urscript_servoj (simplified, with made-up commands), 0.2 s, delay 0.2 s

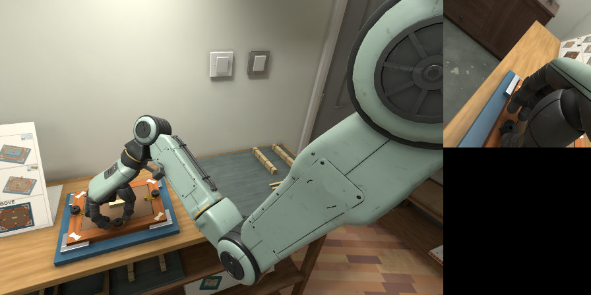R joints -13 16 104 35 -101 -56, 528 232 75, 0 0 -100, 14 99 0, 29, tips 20 32 149, 31 80 150, 8 80 150, -13 49 80. Torso joints 698. Base. Camera 6 258 588, 71 -48 -52, -53 -85 5
servoj([-0.2337, 0.2734, 1.8080, 0.6113, -1.7707, -0.9773])
rq_move(190)
set_thumb([0.020, 0.032, 0.149])
set_index([0.031, 0.080, 0.150])
set_middle([0.008, 0.080, 0.150])
set_ring([-0.013, 0.049, 0.080])
set_torso([0.698])
set_base([0.000, 0.000, 0.0000])

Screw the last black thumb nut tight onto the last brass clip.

servoj([-0.2629, 0.1493, 1.9756, 0.4599, -1.5797, -0.6363])
rq_move(192)
set_middle([0.008, 0.079, 0.150])
set_ring([-0.013, 0.049, 0.079])
set_base([0.000, 0.000, 0.0002])
